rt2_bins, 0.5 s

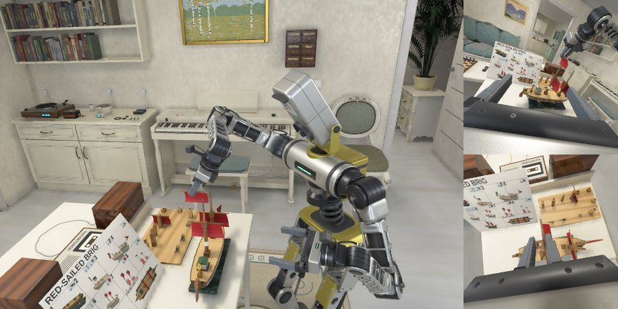R 496 -141 1137, 40 -35 -85, -60 -80 5, 20. L 374 218 1103, 62 -78 -7, -77 -62 13, 110. Base. Camera 808 814 1725, -40 -81 -42, -89 46 -4

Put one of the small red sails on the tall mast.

0 123 134 127 128 128 128 255 128 128 128 128 128 128 0 128 128 128
